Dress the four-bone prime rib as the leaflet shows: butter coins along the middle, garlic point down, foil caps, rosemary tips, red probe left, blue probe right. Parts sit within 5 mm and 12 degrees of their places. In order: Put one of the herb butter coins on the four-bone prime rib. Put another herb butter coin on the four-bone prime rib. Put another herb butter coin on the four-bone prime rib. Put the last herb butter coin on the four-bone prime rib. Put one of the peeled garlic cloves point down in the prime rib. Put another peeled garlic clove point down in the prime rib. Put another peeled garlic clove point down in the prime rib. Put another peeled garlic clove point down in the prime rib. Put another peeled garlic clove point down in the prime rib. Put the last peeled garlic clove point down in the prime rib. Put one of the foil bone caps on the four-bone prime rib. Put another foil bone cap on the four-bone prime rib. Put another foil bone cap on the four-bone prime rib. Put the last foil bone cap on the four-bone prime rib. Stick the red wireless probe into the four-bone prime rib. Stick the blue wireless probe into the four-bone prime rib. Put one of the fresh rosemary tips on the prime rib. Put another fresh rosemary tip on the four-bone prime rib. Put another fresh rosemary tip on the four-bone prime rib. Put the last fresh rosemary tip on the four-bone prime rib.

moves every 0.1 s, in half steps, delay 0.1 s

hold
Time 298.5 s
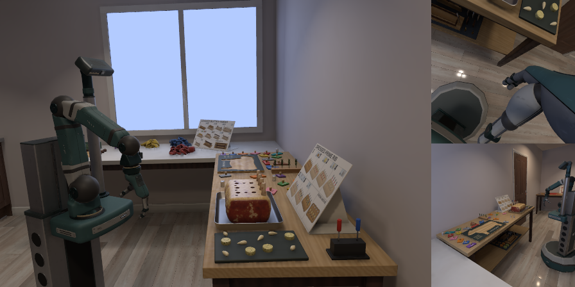C511 R417610532450582527572557461096t515488623i524605624m506606625e348517564

hold
Ri501500500
Ri502500500m501500500
Rm502500500
Rm502500500
hold
Ri501500500
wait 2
B500500497
B500500488
B500500475
B500500462
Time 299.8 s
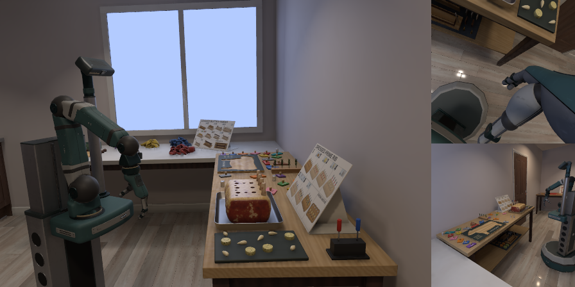C511 R415610530451582529571557459096t515488623i524605624m506606625e348517564

R500500498 B500500452
B500500442
B500500435
B500500428
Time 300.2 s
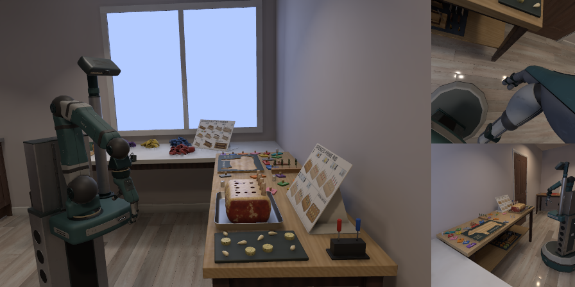C511 R409610519456582536563557448096t515488623i524605624m506606625e348517565

B500500425
B500500423
B500500423
B500500424
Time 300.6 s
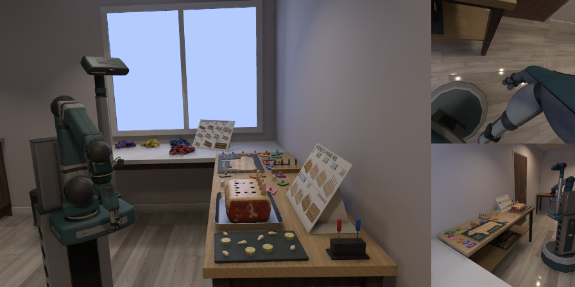C511 R397610506465582546550557435096t515488623i524605624m506606625e348517565

B500500429
B500500435
B500500444
B500500453
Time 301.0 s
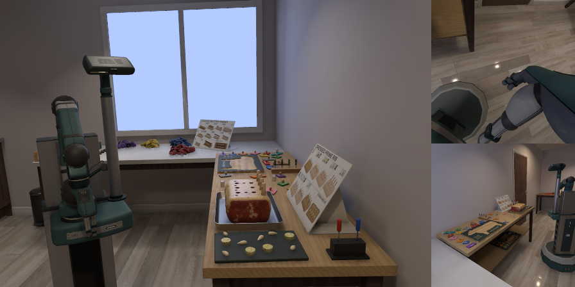C511 R385610498475582551536557426096t515488623i524605624m506606625e348517565

B500500464
B500500476
B500500488
R502500501 B504500497
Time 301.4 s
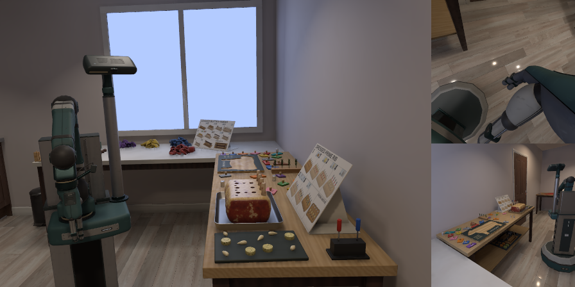C511 R379610495479582553530557424096t515488623i524605624m506606625e349517565

B513500501
B524500501
B535500501
B545500501
